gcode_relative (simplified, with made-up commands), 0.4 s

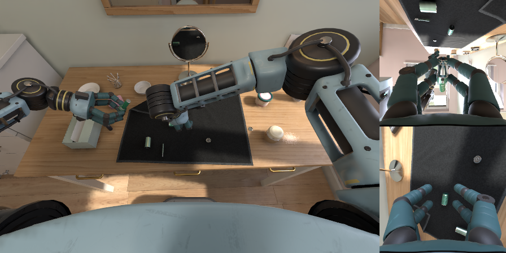R 441 22 134, 41 -21 -89, -91 -17 -38, 40, tips 19 -27 131, 19 29 131, -19 28 131, -19 -29 131. L 421 236 191, 8 -87 -48, 99 11 -2, 14, tips 19 15 130, 19 -15 130, -19 -17 130, -19 16 130. Base. Head 0 60. Camera 120 2 618, 49 0 -87, 0 -100 0

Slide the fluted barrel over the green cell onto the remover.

T1 G91 G1 X15.3 Y12.1 Z-25.9 A6.1 B11.7 C-2.6 S33.6
T1 M100 (thumb) 0.0 1.5 0.1
T1 M100 (index) 0.0 -2.2 0.1
T1 M100 (middle) 0.0 -1.0 -0.1
T1 M100 (ring) 0.0 2.2 0.0
T2 G91 G1 X0.0 Y0.0 Z0.0 A0.0 B0.0 C0.0 S0.1
